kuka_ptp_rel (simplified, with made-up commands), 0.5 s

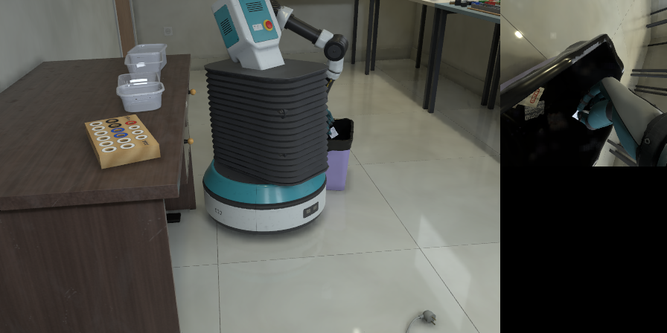R joints -38 29 91 -24 -41 81, 1 -477 250, -53 -11 -84, 64 -70 -31, 0, tips 12 35 123, 20 45 119, 6 44 75, -10 40 66, -22 39 60. Torso joints 24. Base. Camera -1388 1375 1141, 66 -62 -42, -69 -72 -3

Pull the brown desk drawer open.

GRIP(96.0)
SET_thumb({thumb_x 1.7, thumb_y -49.5, thumb_z 0.0})
SET_index({index_x 0.9, index_y 56.2, index_z 4.4})
SET_middle({middle_x -1.9, middle_y 61.2, middle_z 49.3})
SET_ring({ring_x -2.0, ring_y 60.7, ring_z 56.6})
SET_little({little_x -6.3, little_y 60.3, little_z 45.0})
